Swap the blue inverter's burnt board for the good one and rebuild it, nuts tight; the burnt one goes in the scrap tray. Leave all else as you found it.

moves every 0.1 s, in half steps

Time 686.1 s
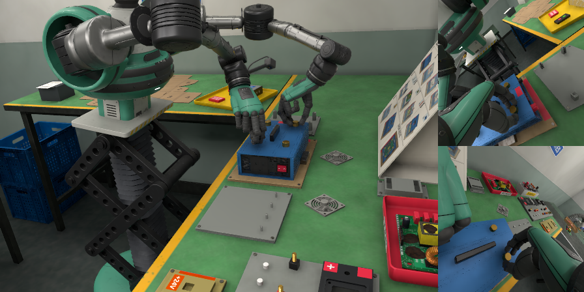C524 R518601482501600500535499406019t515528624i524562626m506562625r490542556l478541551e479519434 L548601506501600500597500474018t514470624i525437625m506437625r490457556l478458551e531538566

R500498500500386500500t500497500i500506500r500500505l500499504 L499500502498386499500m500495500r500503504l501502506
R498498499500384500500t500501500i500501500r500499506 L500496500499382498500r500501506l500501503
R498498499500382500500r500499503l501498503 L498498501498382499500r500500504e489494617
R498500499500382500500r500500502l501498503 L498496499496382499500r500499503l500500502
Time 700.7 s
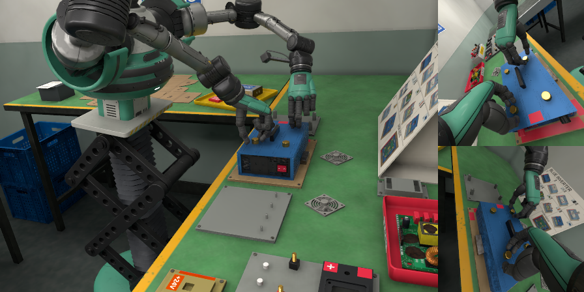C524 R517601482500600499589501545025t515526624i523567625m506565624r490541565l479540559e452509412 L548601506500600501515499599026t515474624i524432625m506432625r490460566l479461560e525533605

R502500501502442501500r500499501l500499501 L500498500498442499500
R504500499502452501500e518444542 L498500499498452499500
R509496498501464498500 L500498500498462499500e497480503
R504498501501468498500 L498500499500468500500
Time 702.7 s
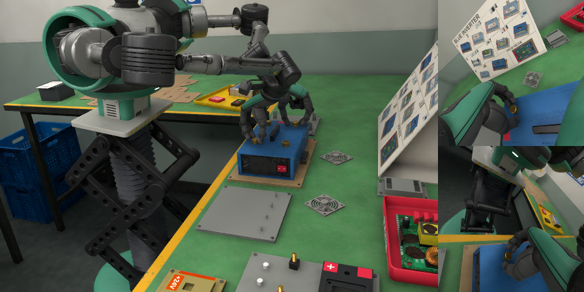C524 R518601482500600499446501584027t515526624i523567625m507568625r490540566l479539560e468533418 L547601506500600500400500503026t515474624i524432625m506432625r490460566l479461560e529539592

hold
hold
R498500499
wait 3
Rt500504500i500495500m500495500 L501498498t500495500i500504500m500505500
L501498498500502500500
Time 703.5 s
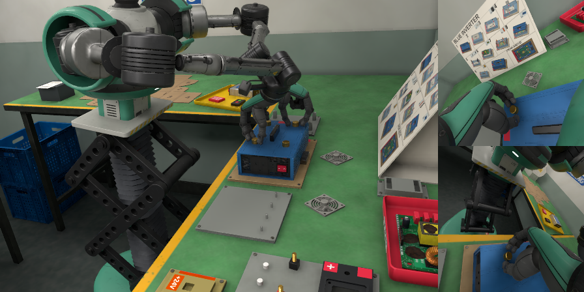C524 R518601482500600499446501584022t515528624i523565625m507565625r490540566l479539560e468533418 L547601506500600500400500504022t515471624i524434625m506435625r490460566l479461560e529539592

R500500500500502500500t500504500i500495500m500495500 L501498498500504500500t500495500i500504500m500505500
R500500500500508500500t500504500i500495500m500495500 L500498500500508500500t500496500i500504500m500505500
R500500500500520500500i500495500m500495500 L500498500500520500500t500496500i500504500m500505500
R500498500500538500500t500504500i500497500m500497500 L499500502500538500500t500498500i500504500m500505500e491490533
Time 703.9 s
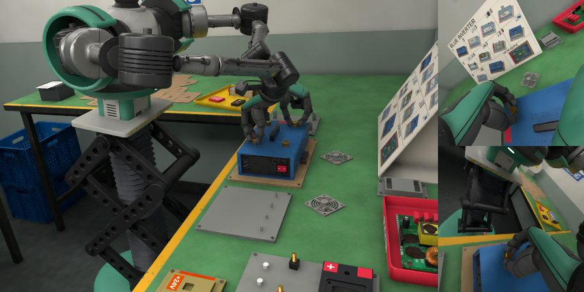C524 R518601482500600499454501589014t515532624i524560626m507560626r490540566l479539560e467533417 L547601506500600500401500514013t515468625i524439625m506439626r490460566l479461560e529538593

R500500500501570498500t500503499i500497499m500497499 L499500502500568500500t500501500i500504501m500500499
R501500498501598498500t501512496i499493497m499493496r500501498l500501498e432476452 L499500502502598501500i500504500m500499499
R501500498501612498500t502521492i498488495m499489494r500500497l501500497 L499500502502612501500i500504500
R501498498501612498500t502523491i497487495m499488494r500500497l501501497e441442474 L498500501499612502500t500489497i499504498m500506498r500500499l500499499e477466554
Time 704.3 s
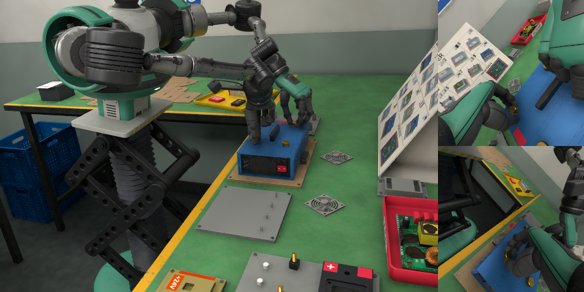C524 R518601482500600499518501598009t516535623i524559625m506559625r490540563l479539557e456529409 L547601506501600502430499571013t515468625i524441626m506439625r490460566l479461560e525536606

R501498498501594498500r500500497l501501497 L499500502499594502500t502479493i498509496m500511496r500500497l500500498e487450524
R501498498501574498500r500500497e479428507 L502498501498572501500t503474490i497512494m499514494l501500497e495454505
R502498499501560498500r500500497l500500498 L502498501499560502500r500500497l501500497
R501498498500558500500r500500497l500500498e495456509 L504498501499556502500r500500497
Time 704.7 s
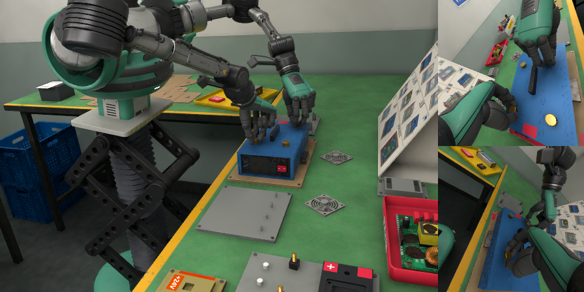C524 R518601482501600499564500577009t516535623i524559625m506559625r490540560l479540554e451515409 L547601506500600501474499596009t515465624i523442625m505441625r491460562l479461556e523528608

R500500500500560500500e491506494 L504498501500560500500r500500497l500500498
R500500500500564500500r500501498l500501498e486548482 L504498501500564500500r500500497l500500498e503512497
R501500498500566500500e489568478 L502498499500566500500
R501500498500576500500e505566489 L502498499502574501500t501477490i498513495r500499497l500499498
